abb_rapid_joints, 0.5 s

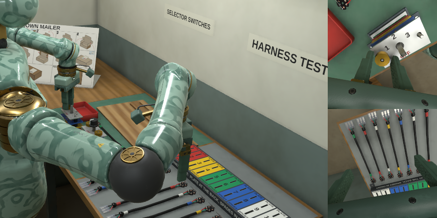R joints 102 72 -80 124 145 -127 98, 381 -321 234, 0 0 -100, 0 100 0, 110. L joints 101 83 -102 133 117 -101 -142, 335 342 119, -1 -1 -100, -69 -72 1, 31. Torso joints 334. Base. Camera -77 -1044 764, 47 78 -41, 87 -49 6
T_ROB_R: MoveAbsJ [102.2,71.8,-79.9,123.7,144.8,-126.7,98.2], vmax, fine, tool0;
T_ROB_R: g_MoveTo 110.0;
T_ROB_L: MoveAbsJ [100.8,82.6,-101.9,133.2,116.6,-100.7,-142.1], vmax, fine, tool0;
T_ROB_L: g_MoveTo 31.3;
Set_torso [333.6];
Set_base [0.0,0.0,0.0];

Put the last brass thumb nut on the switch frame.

T_ROB_L: MoveAbsJ [103.8,82.6,-99.6,133.5,122.4,-105.5,-139.6], vmax, fine, tool0;
T_ROB_L: g_MoveTo 35.3;
Set_base [-0.1,-0.1,0.0];
